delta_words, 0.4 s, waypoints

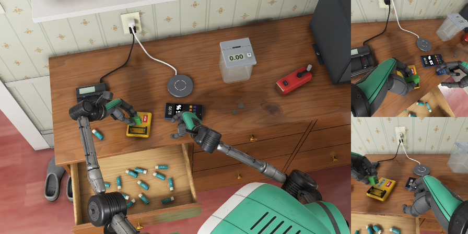R -41 1426 657, -61 79 5, 6 -1 100, 28, tips 15 17 124, 15 76 125, 6 44 75, -10 40 66, -22 39 60. L -184 1398 677, 68 66 -31, -6 -37 -93, 12, tips 16 -33 124, 23 -60 125, 5 -59 124, -10 -43 56, -22 -41 51. Camera 2327, -2 90 44, 100 2 0

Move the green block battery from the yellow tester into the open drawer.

R right 13 away 3 close 15t501508499i501492499m500500499r500501499l500500499 L right 24 down 3 near 52 tipaway 5 cw 9 close 12t501472487i499515494m500511495r500500500l500499500
